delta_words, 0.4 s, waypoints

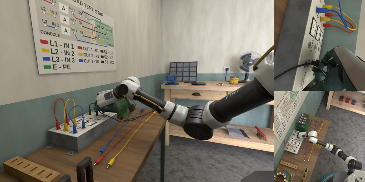R -185 212 690, -36 63 69, -89 0 -46, 0, tips 19 35 106, 19 56 107, 6 46 61, -10 44 55, -22 43 50. Base. Camera 306, 0 17 99, 100 2 0

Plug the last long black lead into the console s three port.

R away 1 tipnear 1 open 1t501508496i500493496m500500501r499500500l501499501 B500500500
